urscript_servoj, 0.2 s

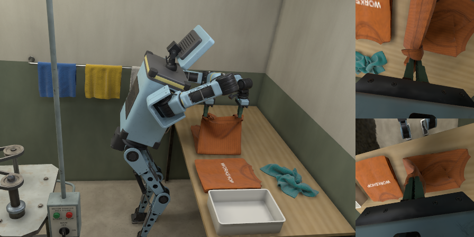R joints 146 21 -111 128 -65 69 -85, 311 -67 1055, 0 -5 -100, -1 100 -5, 3. L joints 105 -6 -68 61 75 -104 64, 531 -73 1058, 2 -5 -100, 1 100 -5, 8. Torso joints 459. Base. Camera -235 -1809 1981, 19 86 -47, 98 -15 11
servoj([2.5426, 0.3694, -1.9322, 2.2325, -1.1391, 1.1990, -1.4875]) # right
rq_move(247) # right
servoj([1.8375, -0.1053, -1.1892, 1.0733, 1.3109, -1.8194, 1.1192]) # left
rq_move(237) # left
set_torso([0.459])
set_base([0.000, 0.000, 0.0000])

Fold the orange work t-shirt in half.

servoj([2.5424, 0.3734, -1.9326, 2.2350, -1.1400, 1.1978, -1.4882]) # right
servoj([1.8387, -0.1086, -1.1903, 1.0692, 1.3103, -1.8198, 1.1187]) # left
rq_move(241) # left
set_base([0.000, 0.000, 0.0001])
